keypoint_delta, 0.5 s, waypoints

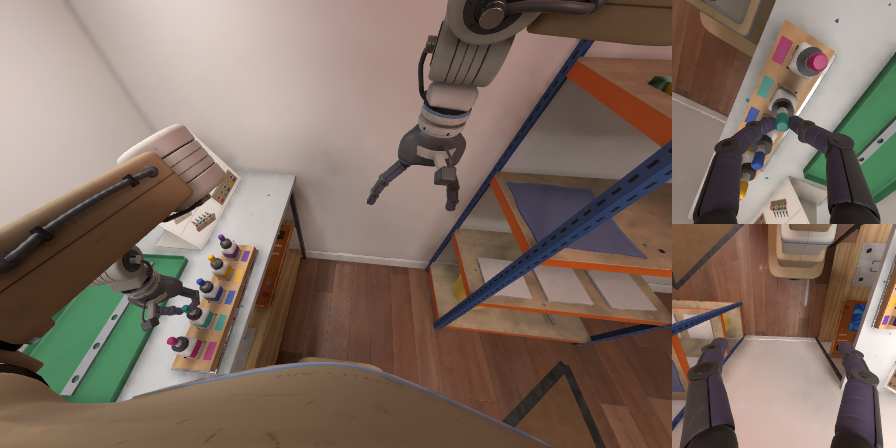R 142 308 294, 0 100 0, -99 0 11, 126, tips 0 -74 146, 0 74 147. L -385 582 181, 1 100 -1, -90 0 -43, 10, tips 0 12 145, 0 -15 146. Base. Camera 1590, 0 79 61, 100 0 0

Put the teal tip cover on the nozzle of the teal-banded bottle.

R501500500499500500499500500i500500500 L501506499509500506490500497t500495498i500508497 B500500500
